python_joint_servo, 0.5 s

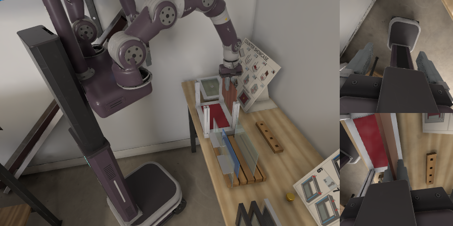R joints 9 58 14 78 -1 30 -64, 518 -262 205, 0 -1 -100, 83 -56 0, 8. L joints -14 4 37 127 0 12 14, 289 132 323, 0 0 -100, 0 -100 0, 94. Torso joints 865. Base. Camera -227 -806 813, 43 64 -64, 76 -63 -12
right.servo_j([0.154, 1.020, 0.240, 1.359, -0.013, 0.524, -1.115])
right.gripper.move(0.008)
left.servo_j([-0.244, 0.069, 0.645, 2.209, -0.004, 0.218, 0.248])
left.gripper.move(0.094)
torso.move(0.865)
base.move(0.000, 0.000, 0.000)

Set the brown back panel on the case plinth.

right.servo_j([0.153, 1.167, 0.253, 1.255, -0.015, 0.463, -1.111])
right.gripper.move(0.000)
